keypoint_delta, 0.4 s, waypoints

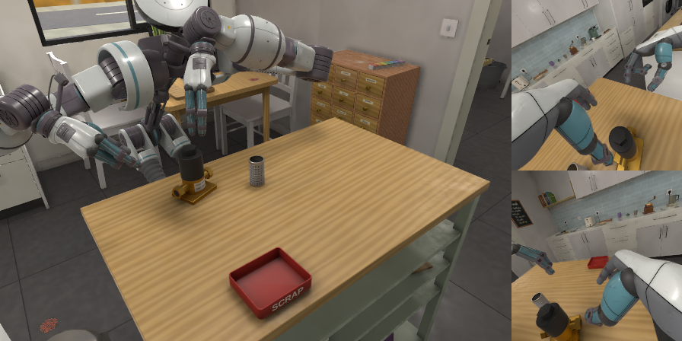R -321 417 761, 63 68 37, 54 -4 -84, 40, tips 21 16 153, 21 99 155, 8 54 93. L -171 378 881, -10 99 -9, -17 7 98, 106, tips 21 5 154, 30 -121 154, 6 -122 154. Camera 1463, -1 52 85, 100 3 0

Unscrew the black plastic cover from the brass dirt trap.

R552516501471507509481509527t500500500i500500500m500500500 L473525483556493524488511520t500500500i500500500m500500500
